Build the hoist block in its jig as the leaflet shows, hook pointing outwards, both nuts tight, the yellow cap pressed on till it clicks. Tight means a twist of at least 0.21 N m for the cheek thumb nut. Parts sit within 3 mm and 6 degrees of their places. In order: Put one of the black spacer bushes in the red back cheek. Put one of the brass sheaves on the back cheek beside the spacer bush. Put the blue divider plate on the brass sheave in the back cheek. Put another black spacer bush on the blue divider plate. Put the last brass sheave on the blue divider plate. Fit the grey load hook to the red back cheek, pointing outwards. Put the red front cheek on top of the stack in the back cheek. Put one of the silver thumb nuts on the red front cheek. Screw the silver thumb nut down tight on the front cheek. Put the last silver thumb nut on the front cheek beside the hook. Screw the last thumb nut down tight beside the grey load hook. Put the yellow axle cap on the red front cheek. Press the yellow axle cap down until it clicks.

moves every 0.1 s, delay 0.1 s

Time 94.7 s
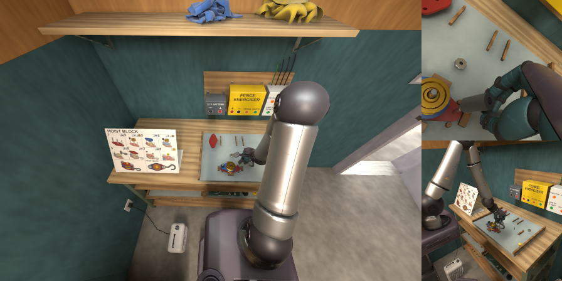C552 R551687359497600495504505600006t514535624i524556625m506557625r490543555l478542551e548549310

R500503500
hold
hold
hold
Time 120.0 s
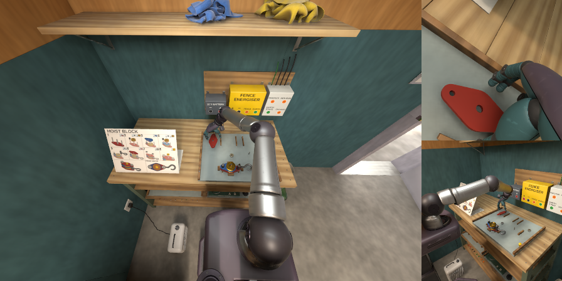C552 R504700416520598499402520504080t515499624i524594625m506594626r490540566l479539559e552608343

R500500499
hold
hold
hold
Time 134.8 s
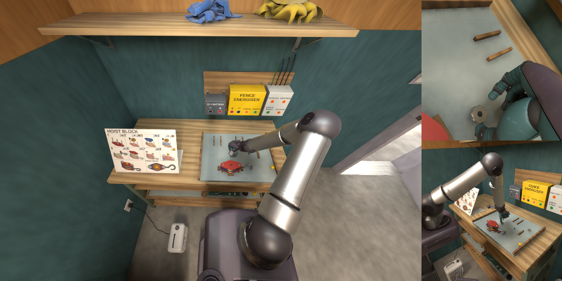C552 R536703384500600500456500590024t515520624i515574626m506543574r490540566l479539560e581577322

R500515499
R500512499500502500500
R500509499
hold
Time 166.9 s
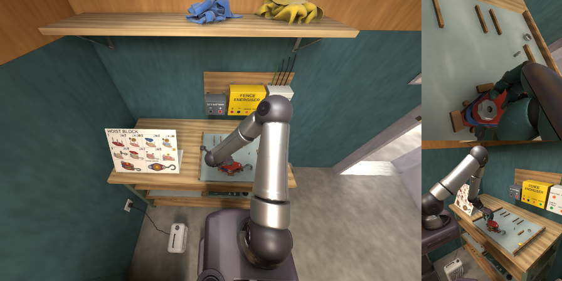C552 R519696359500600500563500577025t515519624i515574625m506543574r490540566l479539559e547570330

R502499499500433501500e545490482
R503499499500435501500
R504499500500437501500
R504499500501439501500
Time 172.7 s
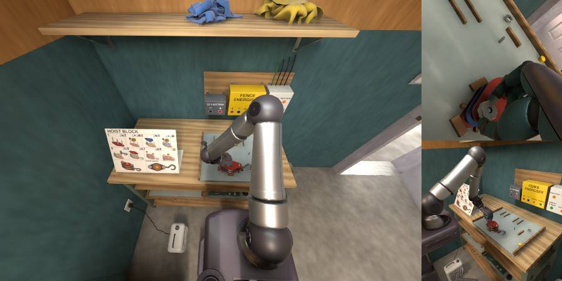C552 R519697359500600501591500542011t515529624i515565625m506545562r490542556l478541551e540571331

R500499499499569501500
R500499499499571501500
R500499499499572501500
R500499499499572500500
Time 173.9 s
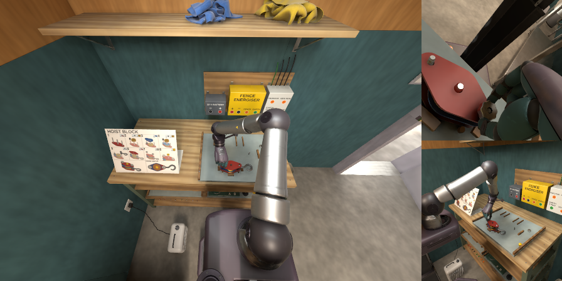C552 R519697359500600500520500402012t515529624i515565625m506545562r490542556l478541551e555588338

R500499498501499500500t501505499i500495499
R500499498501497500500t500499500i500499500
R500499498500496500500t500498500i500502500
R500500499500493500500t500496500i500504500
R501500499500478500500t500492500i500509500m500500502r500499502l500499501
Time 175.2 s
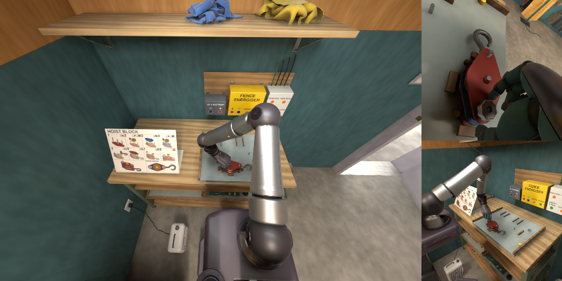C552 R519697359500600500598500478024t515519624i515574625m507543573r490540563l479539557e544580336

R500499497500430500500r500500502
R501499497500431500500e512476484
R501499497500432500500
R501499498500433500500
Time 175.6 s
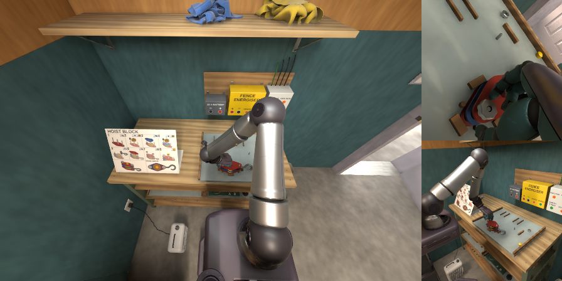C552 R519697359500600500584500554024t515519624i515574625m507543574r490540566l478539559e544572331

R502499498500433500500e533484484
R502499499501434500500
R503499499501436501500
R503499500500438501500e557500481
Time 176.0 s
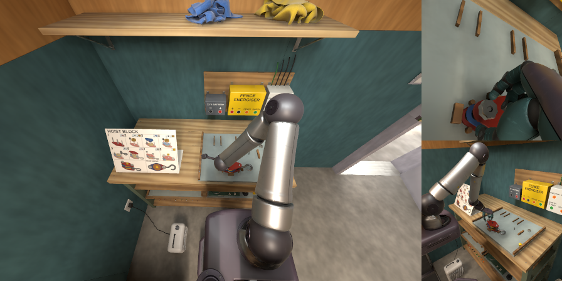C552 R519697359501600500525500597024t515519624i515574625m507543574r490540566l478539559e553566326

R503499500500441501500
R503499501500442501500
R503499501501444501500
R502499501501444500500
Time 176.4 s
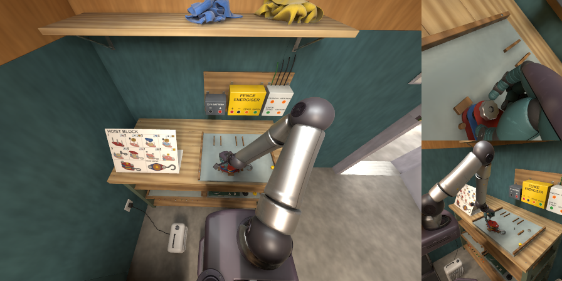C552 R519697359500600499458501591024t515519624i515574625m507543574r490540566l478539559e570566321

R501499502501447500500
R501499502501462500500
R502499503
hold
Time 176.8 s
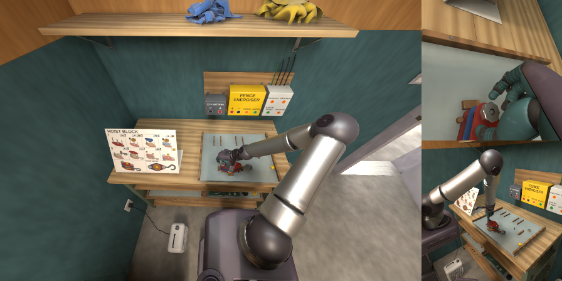C552 R518697359501600500415501552024t515519624i515574625m507543574r490540566l478539559e588576316

R500499501500498501500
hold
hold
hold
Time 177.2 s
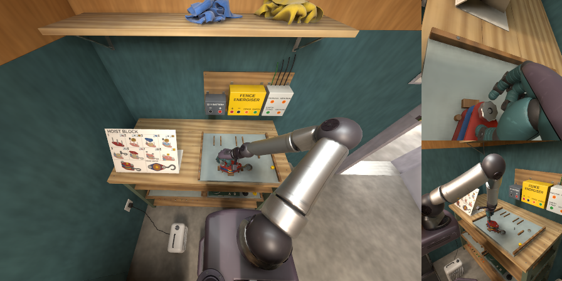C552 R519697359500600500411500546024t515519624i515574625m507543574r490540566l478539559e591578315

R500499499500499500500t500512500i500489500
R500499499500498500500
R500500499500499500500t500512500i500489500
R500500499500501500500t501504499i501497499
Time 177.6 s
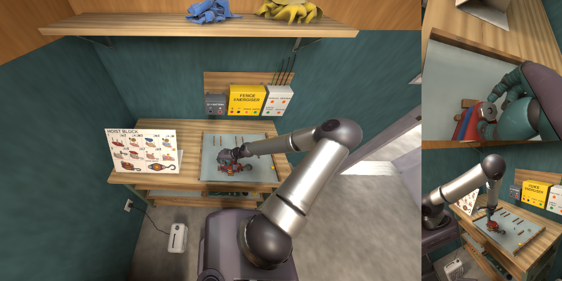C552 R519697359500600500411500545013t515527625i515566625m507543574r490540566l478539559e591579315

R500500499500503500500t502516495i503484495m500500498r500501498l501501499
R500500499500505500500t503529488i505472488m500500497r500500497l501500497
R501499499500515500500t504534484i506467484m500500497l501500497
R502499499500526500500t504533485m500500497r500500497l501500497
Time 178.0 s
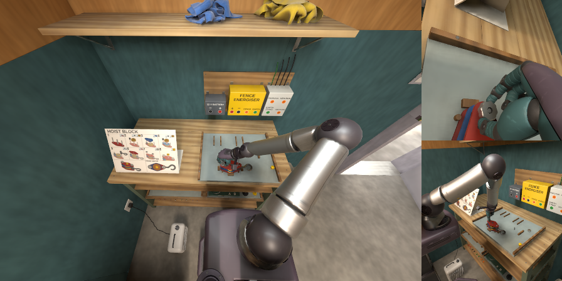C552 R519697359500600500412500547010t515530624i516565625m507544573r490541564l479539558e591578315

R501499499500535500500t504534485i505466484m500500497r500500497
R501499500500540500500t506534485m500500497l500500498e454473512
R502499500501542500500m500500497r500500497l500500498
R502499499501544499500
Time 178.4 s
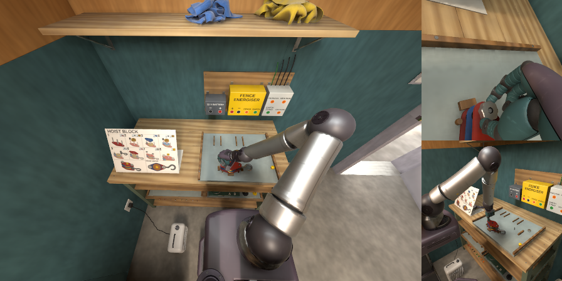C552 R519697359499600499432500573009t512530624i516564625m507544569r490540561l479539555e581571318

R502499499500545499500m500500497r500501497l500501498
R502499498500547499500e446489515
R502499498500549499500t508535484m500500497
R501499498500549499500m500501498r499501499l500501499
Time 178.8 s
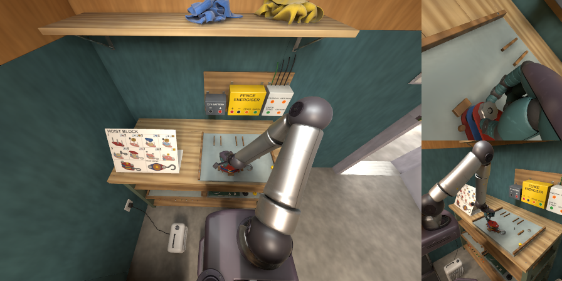C552 R519697359499600500475500597009t512530624i516564625m507544566r490541558l479540552e565565322

R501499498500545499500e458501511
R501499498500539499500
R501499498500535499500t508535484m500501499r500501499l500501499
R501499498499533499500
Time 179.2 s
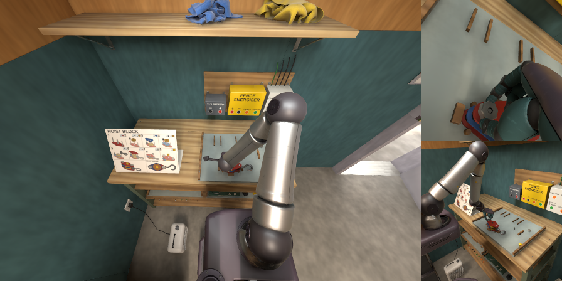C552 R519697359499600501526500597009t513530624i516564625m507545564r490542557l478541551e551565326

R501499498499532499500
R501499498499532500500e487508507
R501499498500531500500
R501499498500532500500
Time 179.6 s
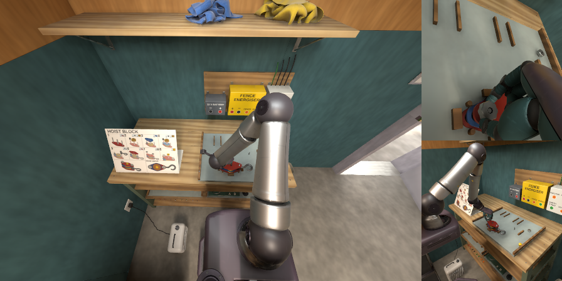C552 R519697359500600500559500581010t513530624i516564625m507545563r490542556l478542551e544567328

R501499498500531500500t509535484r500501500
R501499498500530500500
R501499498500522500500
hold
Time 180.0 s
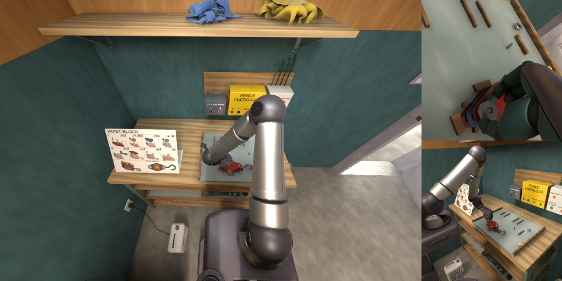C552 R519697359500600500583500556010t514530624i516564625m507545563r490543556l478542551e542570330

hold
hold
hold
R501499499500506500500
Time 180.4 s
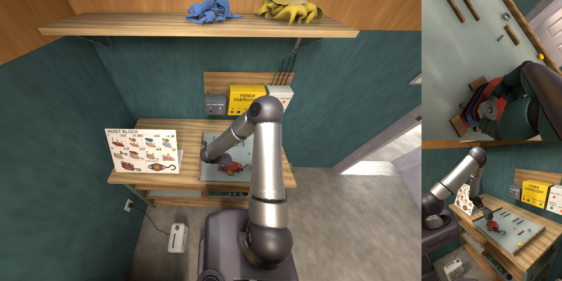C552 R519697359500600500588500547010t514530624i516564625m507545563r490543556l478542551e541571331

R501499499500512500500
R501499499500517500500
R501499499500519500500
R501499499500519500500t509535484i505467484
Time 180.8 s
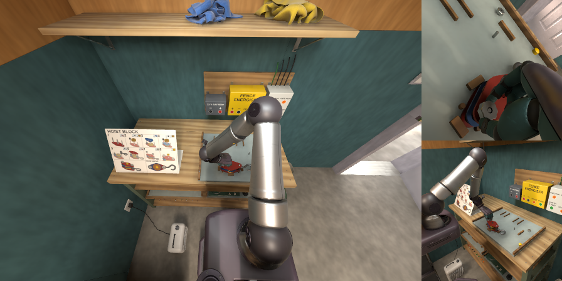C552 R519697359500600500593500538010t514530624i516564625m507545563r490543556l478542551e541572332

R501499498500518501500
R501499498500513501500
hold
R500499499500504500500
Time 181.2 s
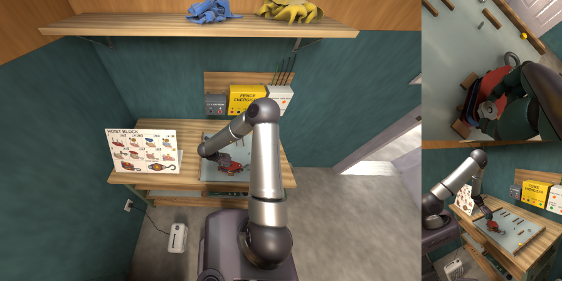C552 R519697359500600500598500519010t514530624i517564625m507545563r490543556l478542551e540574333

hold
Rt510535484
hold
R501499499500504500500
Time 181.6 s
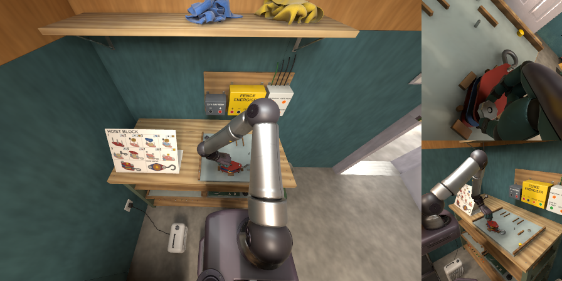C552 R519697359500600500599500516010t514530624i517564625m507545563r490543556l478542551e540574333

R501499499500510500500
R501499499500516500500
R501499499500519500500
R501499499500520500500
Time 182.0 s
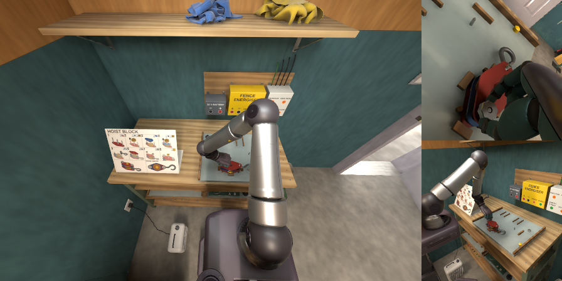C552 R519697359500600500600500508010t514530624i517564625m507545563r490543556l478542551e540575333

R500499499500521501500t511535484
R500499499500518501500
hold
hold
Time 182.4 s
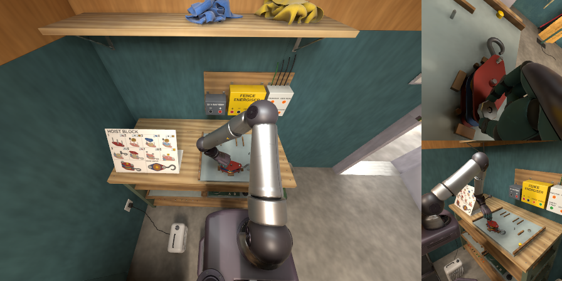C552 R519697359500600500599500486010t514530624i517564625m507545563r490543556l478542551e541578335

R500499499500502500500
hold
hold
R501499499500508500500
R501499499500515500500
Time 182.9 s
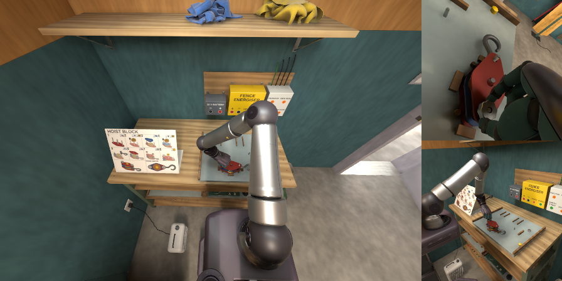C552 R519697359500600500598500482010t514530624i517564625m507545563r490543556l478542551e541578335

R501499499500521500500
R500499499500522500500t512535484
R500499499500517500500
hold
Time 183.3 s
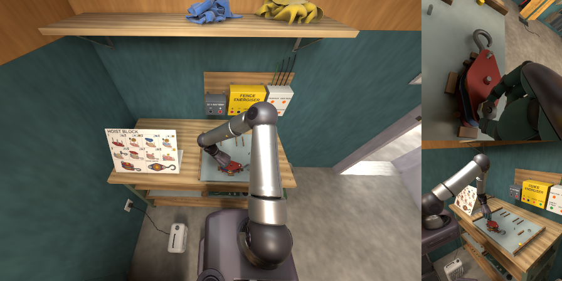C552 R519697359500600500594500465010t514530624i517564625m507545563r490543556l478542551e542580336

hold
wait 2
Rt507519494i501483494
Rt500501500i500499500
Rt500498500i500502500
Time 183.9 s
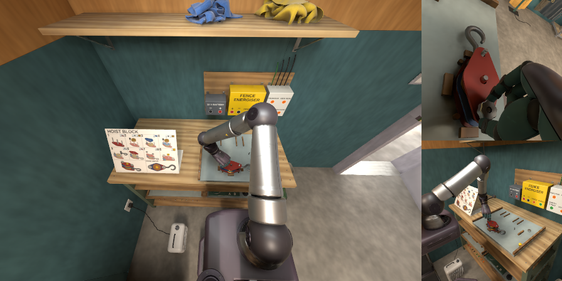C552 R519697359500600500590500457010t514530624i517564625m507545563r490543556l478542551e542581336

Rt501496500i501504500
Rt501489500i500509500m500499503r500499502l500499501
Rt501490500i499510500m500499506r500500504l501497503
Rt500494500i498505500r500499504l500499504
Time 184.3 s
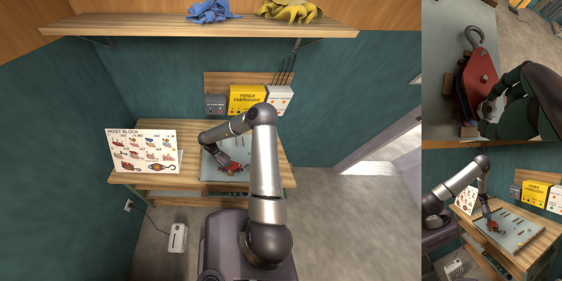C552 R519697359500600500590500457018t514525624i517570625m507545563r490543556l478542551e542581336

Rt501499500m500500506r500497504l500499503
Ri499498500m500500505r500498504l501499506
Rm499499505r500498504
Rr500500502
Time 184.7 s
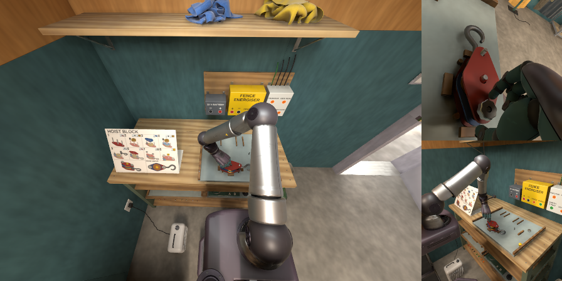C552 R519697359500600500590500457026t515519624i515575625m507544571r490540562l478539556e542581336

Rr500500502
hold
Rr500500502
R502498499
R504487500500498500500
R508476503500494500500
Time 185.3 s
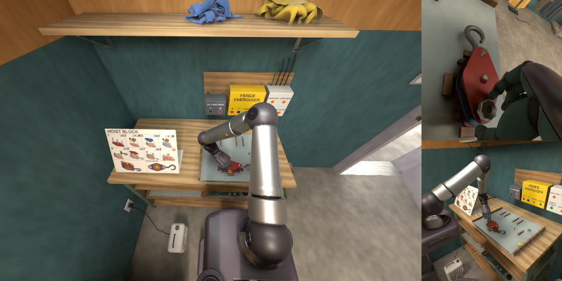C552 R519697359500600500590500457025t515519624i515574625m506543574r490540566l479539559e542581336

R524472513500478501500
R542476524500462501500
R555484532500449500500
R561490535501443499500
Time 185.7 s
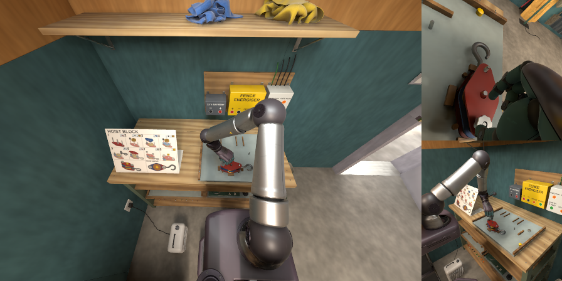C552 R525690363499600500597501475025t515519624i515574625m506543574r490540566l479539559e547574332

R562494536501441499500
R563497537501440500500
R563499537500440500500
R563501537500440500500e550492472
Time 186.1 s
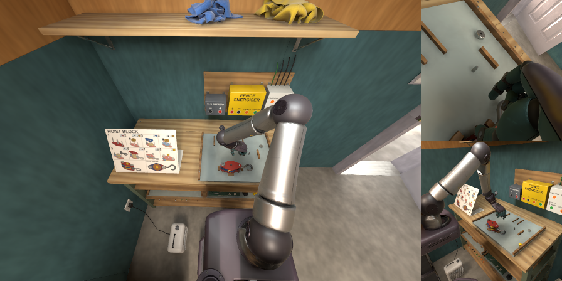C552 R544687375500600500593500537025t515519624i515574625m506543574r490540566l479539559e558565324

R562503536501440499500e552499474
R562505536501440500500e552507477
R563507535501440500500
R564510536501440500500
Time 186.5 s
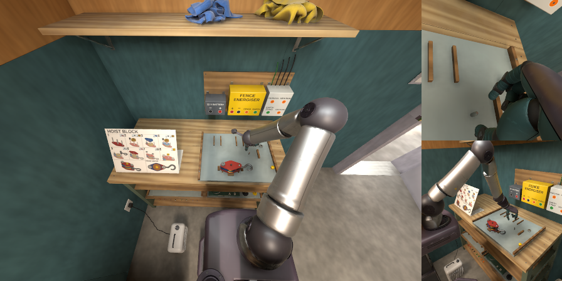C552 R564688388500600500550500587025t515519624i515574625m506543574r490540566l479539559e574564316

R564515536501440500500
R561522534501442500500
R549529525500454500500
R534532515500468500500
